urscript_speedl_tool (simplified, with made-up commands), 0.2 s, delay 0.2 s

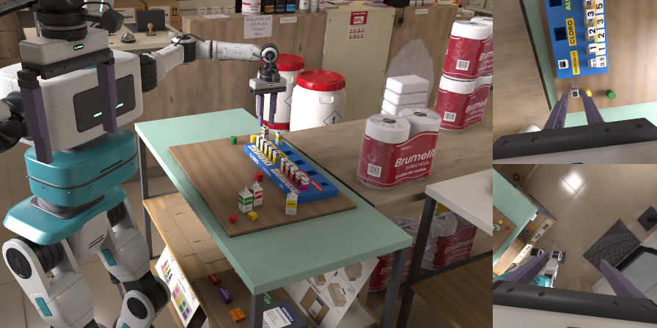R -258 330 720, 0 100 0, -49 0 -87, 128. L 95 689 1703, 0 100 0, -91 -1 -41, 34. Base. Camera 788, 1 45 89, 100 -3 0

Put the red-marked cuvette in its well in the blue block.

right: speedl(in_tool([0.000, 0.000, 0.000, 0.00, 0.00, 0.00]), a=5)
right: rq_move(0)
left: speedl(in_tool([0.000, 0.001, 0.084, 0.00, 0.00, 0.00]), a=5)
left: rq_move(186)
set_base([0.000, 0.000, 0.00])
